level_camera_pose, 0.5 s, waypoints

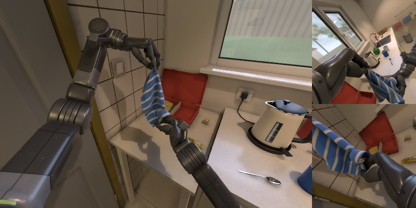R -1 369 440, -83 20 53, 54 0 84, 0, tips 16 44 122, 23 57 124, 6 54 123, -10 43 56, -22 42 51. L -5 129 466, 53 84 -11, -82 54 16, 0, tips 12 -40 125, 24 -45 124, 4 -48 126, -10 -43 56, -22 -42 51. Base. Head 14 30. Camera 1438, 0 52 85, 100 0 0
R500592360417520553554500584000t500500500i500500500m500500500r500500500l500500500 L499532366553584489418554516000t500500500i500500500m500500500r500500500l500500500 B500500500 E500500

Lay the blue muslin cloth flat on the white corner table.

R505589358421532553554496584000t501508497i499495498m500496498l501499501 L496533370554584494417554508000t504480493i497507497m501510494l501501501
